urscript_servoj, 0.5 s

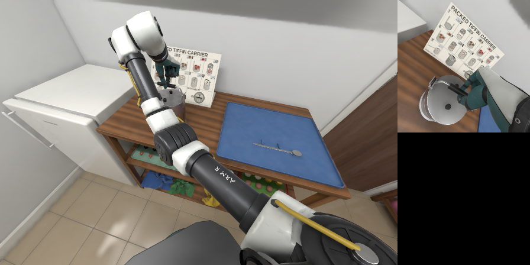R joints 78 -16 62 -35 -106 36, 675 -155 224, -2 1 -100, 76 -65 -2, 4, tips 15 33 124, 16 59 126, 7 45 62, -10 42 56, -22 42 51. Torso joints 233. Base. Head -25 40. Camera 137 -38 507, 60 -32 -73, -42 -91 6
servoj([1.3662, -0.2802, 1.0735, -0.6183, -1.8441, 0.6352])
rq_move(245)
set_thumb([0.015, 0.033, 0.124])
set_index([0.016, 0.059, 0.126])
set_middle([0.007, 0.045, 0.062])
set_ring([-0.010, 0.042, 0.056])
set_little([-0.022, 0.042, 0.051])
set_torso([0.233])
set_base([0.000, 0.000, 0.0000])
set_head([-0.4388, 0.6986])

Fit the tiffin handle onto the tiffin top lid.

rq_move(230)
set_thumb([0.015, 0.028, 0.124])
set_index([0.016, 0.063, 0.126])
set_middle([0.007, 0.045, 0.063])
set_base([0.000, 0.000, 0.0002])
